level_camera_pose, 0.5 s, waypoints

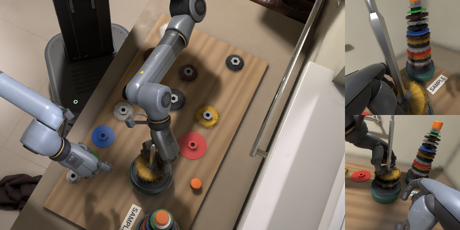R -128 1331 405, 24 92 32, 73 5 -68, 29, tips 17 15 108, 27 77 109, 6 44 75, -13 40 66. L 32 1335 391, -33 91 -25, -71 -6 70, 13, tips 18 -25 108, 25 -63 110, 6 -45 64, -13 -42 57. Base. Camera 1463, 6 92 38, 100 -7 0
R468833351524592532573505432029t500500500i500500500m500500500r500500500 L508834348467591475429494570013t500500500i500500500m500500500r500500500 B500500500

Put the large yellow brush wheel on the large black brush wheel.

Rm500500499 L509835347468591475429494570010t501500500i500501500m500500499r500499499
